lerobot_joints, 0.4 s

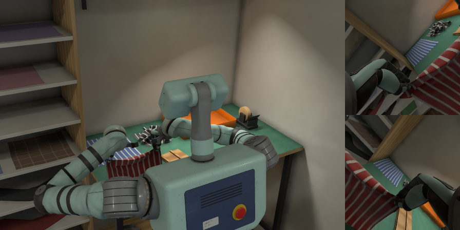R joints 67 41 -47 121 73 -125 115, 523 -82 189, 18 0 -98, 98 0 18, 0, tips 13 25 104, 16 36 103, 3 36 103. L joints 61 44 -39 124 73 -124 108, 523 120 193, 18 0 -98, -98 0 -18, 0, tips 13 -27 104, 18 -37 104, 4 -37 104. Torso joints 196. Base. Camera -705 539 1013, 78 -44 -44, -48 -87 2
{"right_j1.pos": 67.5, "right_j2.pos": 40.9, "right_j3.pos": -46.6, "right_j4.pos": 121.1, "right_j5.pos": 72.5, "right_j6.pos": -124.8, "right_j7.pos": 114.6, "right_grip.pos": 0, "right_thumb_x.pos": 12.5, "right_thumb_y.pos": 24.8, "right_thumb_z.pos": 104.3, "right_index_x.pos": 16.0, "right_index_y.pos": 36.1, "right_index_z.pos": 103.2, "right_middle_x.pos": 3.2, "right_middle_y.pos": 35.8, "right_middle_z.pos": 103.2, "left_j1.pos": 61.4, "left_j2.pos": 44.3, "left_j3.pos": -39.1, "left_j4.pos": 124.2, "left_j5.pos": 72.6, "left_j6.pos": -123.9, "left_j7.pos": 108.0, "left_grip.pos": 0, "left_thumb_x.pos": 12.6, "left_thumb_y.pos": -26.6, "left_thumb_z.pos": 104.2, "left_index_x.pos": 18.2, "left_index_y.pos": -37.2, "left_index_z.pos": 103.8, "left_middle_x.pos": 3.7, "left_middle_y.pos": -37.1, "left_middle_z.pos": 103.7, "t1.pos": 196.4, "forward.pos": 0.0, "left.pos": 0.0, "turn_left.pos": 0.0}

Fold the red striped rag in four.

{"right_j1.pos": 71.2, "right_j2.pos": 42.0, "right_j3.pos": -46.7, "right_j4.pos": 126.1, "right_j5.pos": 83.1, "right_j6.pos": -134.0, "right_j7.pos": 124.5, "right_grip.pos": 0, "right_thumb_x.pos": 13.6, "right_thumb_y.pos": 39.1, "right_thumb_z.pos": 100.1, "right_index_x.pos": 16.4, "right_index_y.pos": 29.2, "right_index_z.pos": 99.9, "right_middle_x.pos": 3.8, "right_middle_y.pos": 34.9, "right_middle_z.pos": 102.5, "left_j1.pos": 65.0, "left_j2.pos": 46.8, "left_j3.pos": -38.7, "left_j4.pos": 129.6, "left_j5.pos": 83.6, "left_j6.pos": -132.5, "left_j7.pos": 117.5, "left_grip.pos": 0, "left_thumb_x.pos": 14.0, "left_thumb_y.pos": -41.1, "left_thumb_z.pos": 99.8, "left_index_x.pos": 16.5, "left_index_y.pos": -29.0, "left_index_z.pos": 99.7, "left_middle_x.pos": 4.1, "left_middle_y.pos": -35.1, "left_middle_z.pos": 102.9, "t1.pos": 196.4, "forward.pos": -0.2, "left.pos": 0.2, "turn_left.pos": 0.0}
